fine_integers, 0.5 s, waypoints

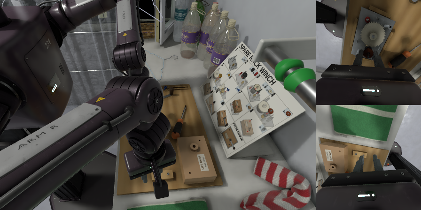R 410 -270 154, 0 0 -100, -96 -27 0, 28. L 388 -19 85, 0 0 -100, 97 24 0, 30. Base. Camera 411 -460 626, 6 69 -72, 100 -9 0
41012,-27045,15426,-25051,18927,-25,2794,38796,-1892,8500,19301,24782,36,3028,0,0,0

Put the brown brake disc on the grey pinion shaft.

41016,-27037,15426,-25058,18932,-30,2794,38733,-1923,7205,19301,24784,43,29,-4,0,-2
